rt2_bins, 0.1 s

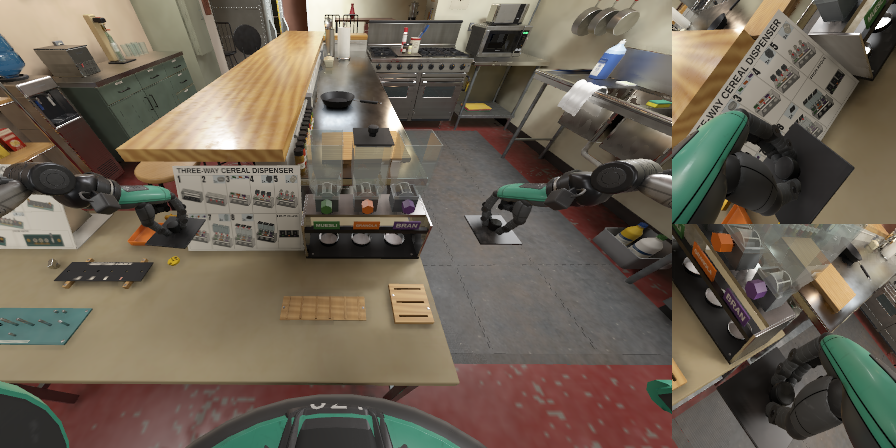R 466 -386 1068, -1 1 -100, 91 42 0, 18, tips 16 28 124, 24 60 125, 6 62 125, -10 43 56, -22 41 51. L 463 391 1066, 0 1 -100, -90 44 1, 17, tips 15 -28 124, 24 -61 126, 6 -61 126, -10 -43 56, -22 -42 51. Base. Head 0 45. Camera 87 -2 1458, 70 0 -71, 0 -100 0

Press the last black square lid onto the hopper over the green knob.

0 128 128 128 128 128 128 248 128 128 128 128 128 128 128 128 128 128 128 128 128 128 128 128 128 128 128 128 128 249 128 128 128 128 128 128 128 128 128 128 128 128 128 128 128 128 128 128 128 128
